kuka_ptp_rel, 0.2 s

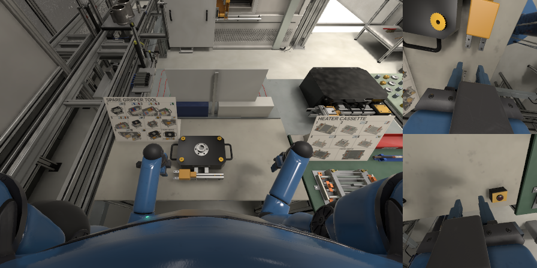R joints 33 -2 109 0 -108 -33, 366 -400 132, 0 0 -100, 0 -100 0, 40. L joints -5 -11 117 1 -106 -85, 361 189 125, 0 -1 -100, -100 0 0, 35. Torso joints 845. Base. Head 0 58. Camera 99 0 906, 53 0 -85, 0 -100 0

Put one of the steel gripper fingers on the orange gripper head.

R: PTP_REL {A1 0.05, A2 -0.01, A3 0.02, A4 0.02, A5 0.00, A6 -0.05}
L: PTP_REL {A1 9.81, A2 0.30, A3 -1.93, A4 0.00, A5 1.64, A6 -9.82}
